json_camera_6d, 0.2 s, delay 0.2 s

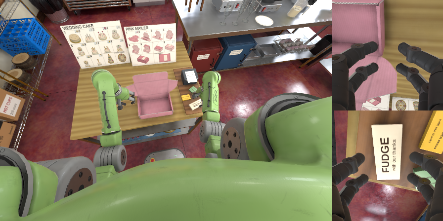R 245 -72 860, -2 41 91, -47 -81 35, 64, tips 18 -40 147, 18 40 147, -18 40 147, -18 -40 147. L -233 -60 698, 6 23 97, -98 17 2, 29, tips 18 22 147, 18 -22 147, -18 -22 147, -18 22 147. Base. Camera 1598, 2 -41 -91
{"right": {"position": [0.245, -0.072, 0.860], "rotation": [-0.882, 0.424, -0.207, -0.472, -0.808, 0.354], "gripper": 0.064, "thumb": [0.018, -0.040, 0.147], "index": [0.018, 0.040, 0.147], "middle": [-0.018, 0.040, 0.147], "ring": [-0.018, -0.040, 0.147]}, "left": {"position": [-0.233, -0.060, 0.698], "rotation": [0.163, 0.958, -0.235, -0.985, 0.172, 0.016], "gripper": 0.029, "thumb": [0.018, 0.022, 0.147], "index": [0.018, -0.022, 0.147], "middle": [-0.018, -0.022, 0.147], "ring": [-0.018, 0.022, 0.147]}, "base": [0.000, 0.000, 0.000]}

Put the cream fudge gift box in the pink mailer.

{"right": {"position": [0.244, -0.051, 0.906], "rotation": [-0.882, 0.425, -0.206, -0.472, -0.809, 0.352], "gripper": 0.064, "thumb": [0.018, -0.041, 0.147], "index": [0.018, 0.040, 0.147], "middle": [-0.018, 0.039, 0.147], "ring": [-0.018, -0.040, 0.147]}, "left": {"position": [-0.233, -0.060, 0.698], "rotation": [0.164, 0.959, -0.233, -0.985, 0.173, 0.017], "gripper": 0.029, "thumb": [0.018, 0.022, 0.147], "index": [0.018, -0.022, 0.146], "middle": [-0.018, -0.022, 0.146], "ring": [-0.018, 0.022, 0.147]}, "base": [0.000, 0.000, 0.000]}
